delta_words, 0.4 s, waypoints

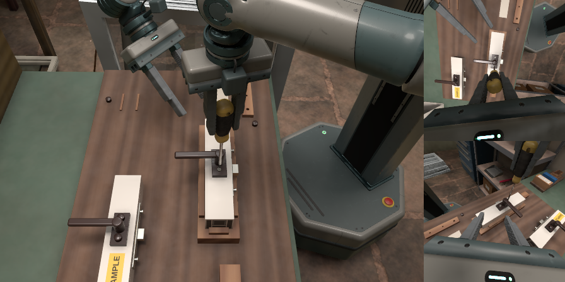R -31 609 555, 56 67 -49, -65 0 -76, 60. L 32 528 428, 1 100 1, 96 -1 28, 33. Base. Camera 790, 2 80 59, 100 -2 0

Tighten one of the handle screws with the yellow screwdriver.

R right 0 tipaway 0 L up 1 ccw 60 close 10 B500500500
